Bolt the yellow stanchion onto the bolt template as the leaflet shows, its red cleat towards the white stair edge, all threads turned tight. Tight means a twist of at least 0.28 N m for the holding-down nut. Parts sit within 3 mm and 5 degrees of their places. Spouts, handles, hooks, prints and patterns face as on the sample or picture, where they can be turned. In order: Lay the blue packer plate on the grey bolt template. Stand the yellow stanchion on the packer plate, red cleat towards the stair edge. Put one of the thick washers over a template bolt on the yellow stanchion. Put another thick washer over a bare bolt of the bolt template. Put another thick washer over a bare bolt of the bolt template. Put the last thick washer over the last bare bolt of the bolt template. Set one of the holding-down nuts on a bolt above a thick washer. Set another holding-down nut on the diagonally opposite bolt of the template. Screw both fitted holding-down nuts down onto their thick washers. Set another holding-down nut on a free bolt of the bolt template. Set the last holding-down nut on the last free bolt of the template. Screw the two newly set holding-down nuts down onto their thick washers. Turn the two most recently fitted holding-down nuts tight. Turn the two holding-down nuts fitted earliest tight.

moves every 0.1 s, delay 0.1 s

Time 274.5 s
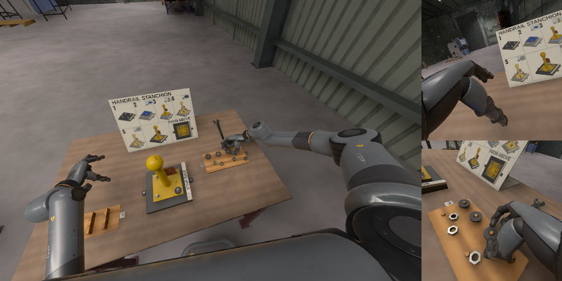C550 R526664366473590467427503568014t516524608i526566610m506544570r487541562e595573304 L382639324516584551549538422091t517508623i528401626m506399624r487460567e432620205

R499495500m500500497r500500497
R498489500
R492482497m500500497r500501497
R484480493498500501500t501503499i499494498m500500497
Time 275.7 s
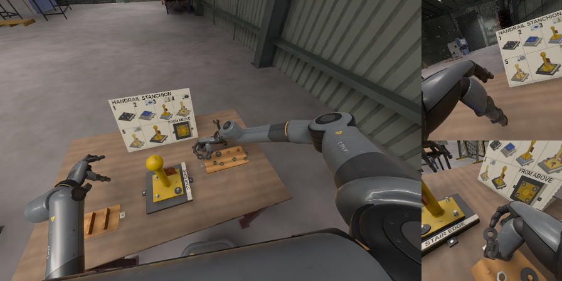C550 R482652348472584453421508561013t517525608i526565610m506545566r487542559e578567314 L382639324516585551549538422091t517508623i528401626m506399624r487460567e432620205

R446495476510493497500
R453497477511494497500t501503498i500494497
R468501480508496498500t501504498m500500499r500500499
R483503484t501503498r500501499
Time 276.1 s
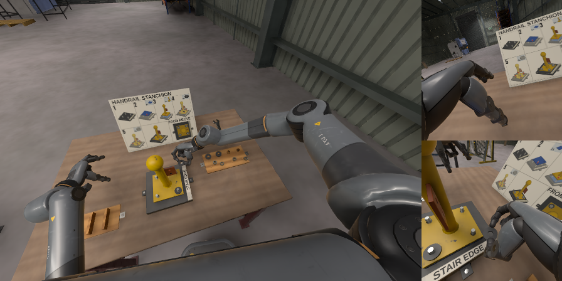C550 R463651338479590462416504554013t517525608i526565610m506545566r487542559e565562319 L382639324516584551549538422091t517508623i528401626m506399624r487460567e432620205

R494503491t501502499i500495498
hold
Rm500500501r500499501
R500500500
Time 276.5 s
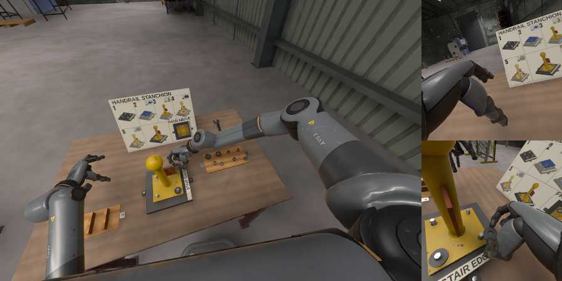C550 R461652336479591463416503554013t517525608i526565610m506545565r487542558e562562319 L382639324516585551549538422091t517508623i528401626m506399624r487460567e432620205

R499500499
R495502493
R492505487
R493507488
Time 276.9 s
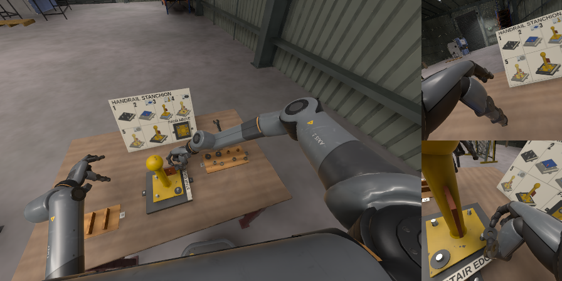C550 R459653333479591463416503554013t517525608i526565610m506545566r487541559e561562319 L382639324516585551549538422091t517508623i528401626m506399624r487460567e432620205

R496507493
R499505498
hold
hold
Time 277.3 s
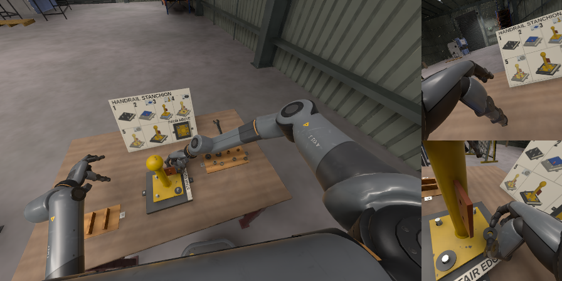C550 R458655331479590463416503554013t517525608i526565610m506545566r487541559e560564319 L382639324516585551549538422091t517508623i528401626m506399624r487460567e432620205

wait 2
R500501500
R500504500
R500505500
R500505500
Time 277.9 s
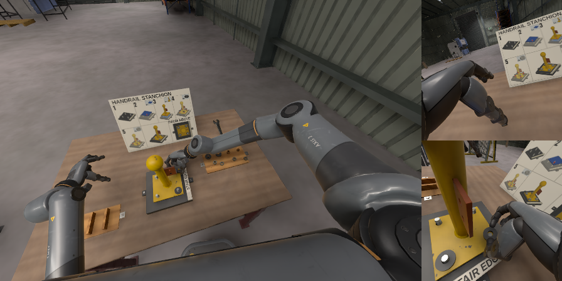C550 R458657331479590463416503554013t517525608i526565610m506545566r487541559e560565319 L382639324516584551549538422091t517508623i528401626m506399624r487460567e432620205

R500505500
R500505500
R500505500
R500505500
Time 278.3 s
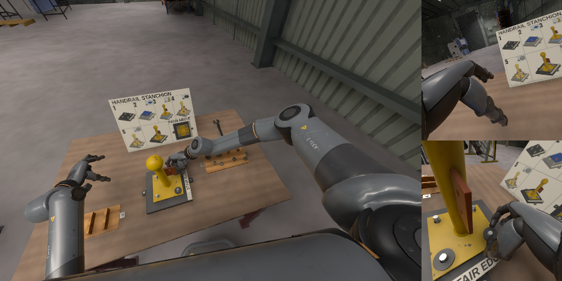C550 R458659331479590463416503554013t517525608i526565610m506545566r487541559e560567318 L382639324516584551549538422091t517508623i528401626m506399624r487460567e432620205

hold
hold
hold
Rt500501499i500497499
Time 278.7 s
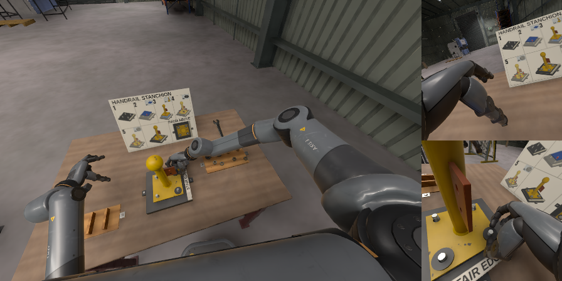C550 R458660331479590463416503554013t517525608i526565610m506545566r487541559e559568318 L382639324516584551549538422091t517508623i528401626m506399624r487460567e432620205

Rt499500500i500499500
Rt500499500i500501500
Rt500498500i500502500
Rt500497500i500503500
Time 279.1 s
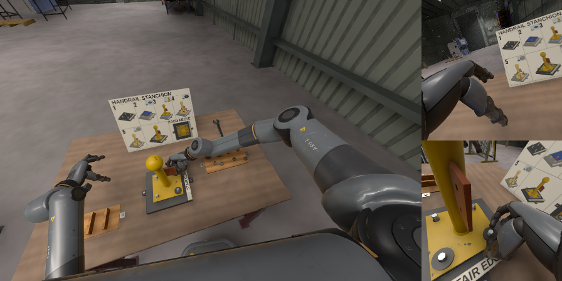C550 R458660331479590463416503554014t517524608i526565610m506545566r487541559e559568318 L382639324516584551549538422091t517508623i528401626m506399624r487460567e432620205

Rt500495500i500507500m500499503r500499503
Rt500498499i500505499m500499505r500499505
Rm500500506r500499506
Rm500500505
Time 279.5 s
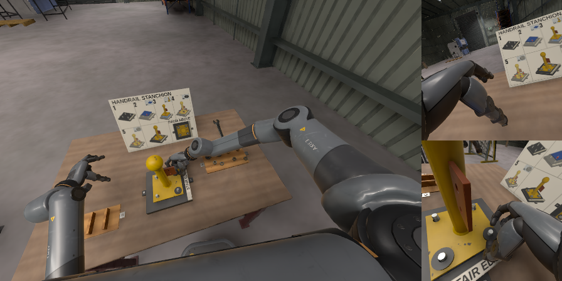C550 R458660331479590463416503554020t517520608i526571610m506544570r487540562e559568318 L382639324516584551549538422091t517508623i528401626m506399624r487460567e432620205

Rm500500504r500500503
hold
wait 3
Lm500501500
Lt500501500i501496499m500515498
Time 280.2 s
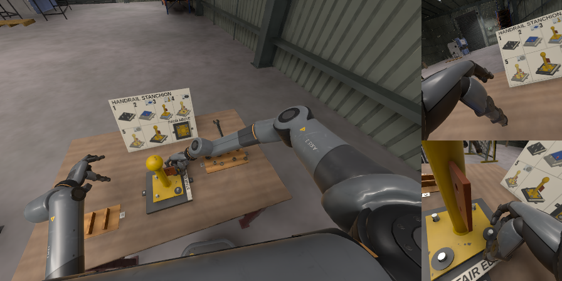C550 R458660331479590463416503554020t517521607i526572609m506544575r487540566e559568318 L382639324516584551549538422091t517508623i528401626m506399624r487460567e432620205

Lt500503499i501495498m500540486
Lt500504499i501494498m500553463
Lt500504499m500540456
Lt500503499m500519465
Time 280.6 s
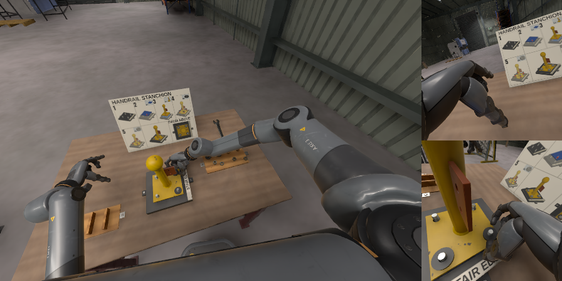C550 R458660331479590463416503554020t517521607i526572609m506544575r487540566e559568318 L382639324516584551549538422070t517511622i529398625m506452592r487460567e432620205

hold
Lm500501494
hold
R501497501 L511495506500503497500t500495502i500505501
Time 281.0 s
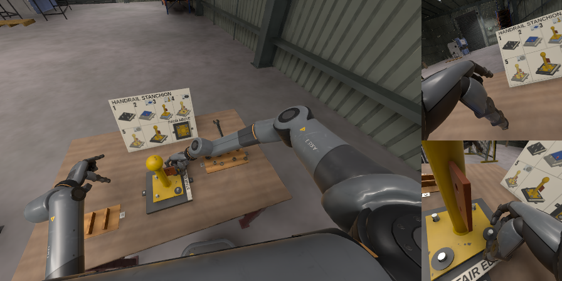C550 R458660331479590463416503554020t517521607i526572609m506544575r487540566e559568318 L382639324516584551549538422069t517513622i529397625m506456575r487460567e432620205

R504492504 L530485517501509492500t500490502i499510501
R510487509500501500500 L544478525500513490500t500489501i499510500
R518483515499503502500 L550477527499514490500t500488501i499507499
R531484520497507506500 L553477525497514492500t500492500i499506494
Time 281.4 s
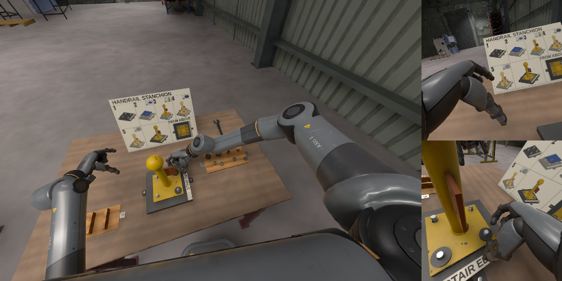C550 R462655335478590463417503556020t517521607i526572609m506544575r487540566e564564318 L399631333535581547541532414053t517502624i528409625m506456575r487460567e428621210

R546490523496513511500 L554476523495513494500i500505495
R558494526497518512500 L556477521494511496500t500498496i500505493
R563496527500518511500 L558479519493510497500t500498496
R561495526502517509500 L558482518493509498500t500495493e504502533
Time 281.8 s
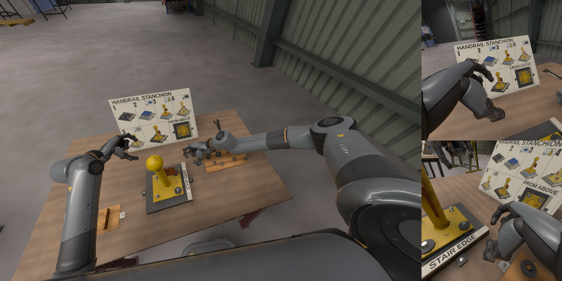C550 R483651346456584468432493573020t517521607i526572609m506544575r487540566e589573307 L423622342548582533527522406043t517495622i527416618m506456575r487460567e425621222

R559494525504517506500 L558486516493507499500t500496498i500502500e508502534
R558492525505516504500 L559490515493506500500t500492500i499508499m500500498r500500498e511501532
R559491524506516503500 L561495514493505501500t500499498i500499500m500501500r500500499
R559491523507516502500 L562500513493505501500i500498500r500500501e505497528
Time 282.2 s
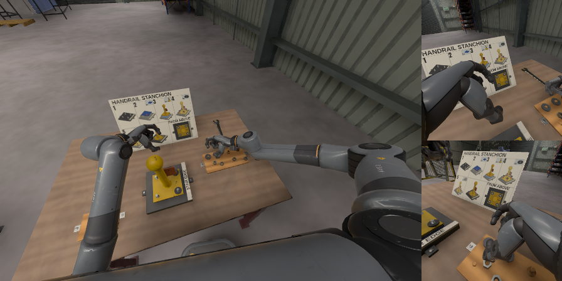C550 R508647358445582485452483586020t517521607i526572609m506544575r487540566e607577291 L449618349550584519519511402034t517489620i527420617m506456574r487460566e430622236

R559491522507515501500 L562507511493504501500m500500501r500500501e501496526
R559491522507515500500 L559514510493504501500i500498500e505497524
R558491521508516499500 L557521509494504500500e504496522
R558491521508516497500 L555528508495504500500e504496519
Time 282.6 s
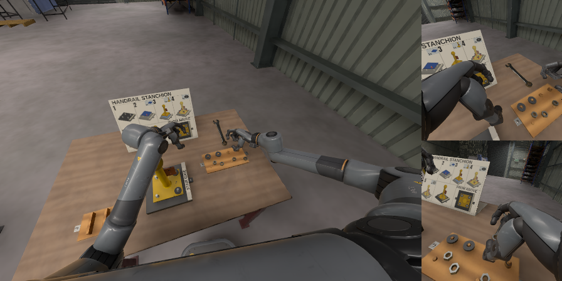C550 R533643368444582507472473592020t517521607i526572609m506544575r487540566e616580276 L475623353550586507512501401038t517491616i527416618m506456575r487460567e431621247

R558492520508516496500 L552534506495504501500e503495519
R558492520507516495500 L549539506496506502500e504494519
R557493521506516494500 L544544507498508502500e501492521
R544494517505513494500 L539545509500510503500e505492521
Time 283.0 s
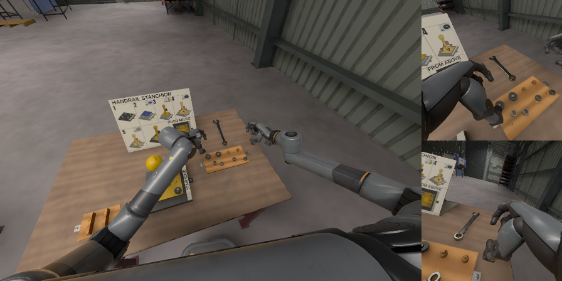C550 R558639378454584528492464593020t517521607i526572609m506544575r487540566e619581266 L497640356548588497503495400039t517491616i527415618m506456575r487460567e432618256

R521498508 L533542512502513504500e504489525
L526535511502512504500e502488525
L515527508501508502500e503492517
L508516504501504501500e504497508
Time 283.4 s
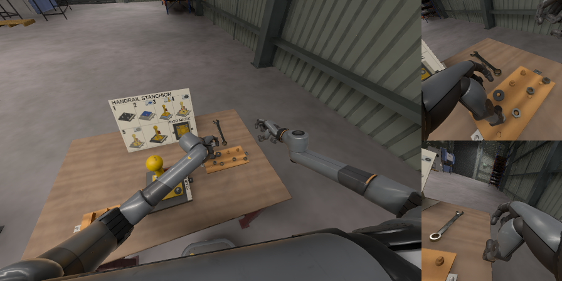C550 R564639380458585532496463593020t517521607i526572609m506544575r487540566e619582265 L508655360542591491488496401039t517491616i527415618m506456575r487460567e434613265

L503506501
hold
hold
L499500500
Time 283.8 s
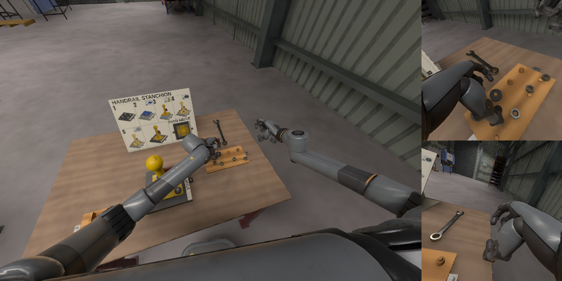C550 R564639380458585532496463593020t517521607i526572609m506544575r487540566e619581265 L509657361541591492486497401039t517491616i527415618m506456575r487460567e434613266

hold
hold
L499500499
hold
hold
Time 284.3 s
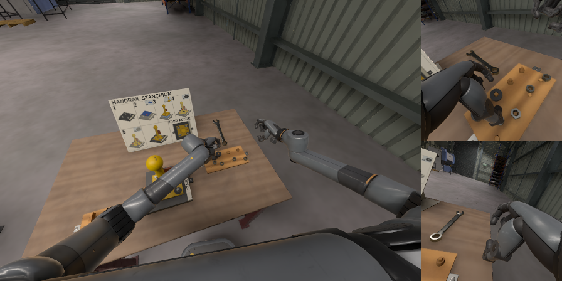C550 R564639380458585532496463593020t517521607i526572609m506544575r487540566e619581265 L509657360541591492486497401039t517491616i527415618m506456575r487460567e434613266

hold
L503504502499491499500t500495493i500506493e503500500
L506509504499484499500t500490491i499511491e506500502
L507513504500487500500t500489492i499511492e504498505
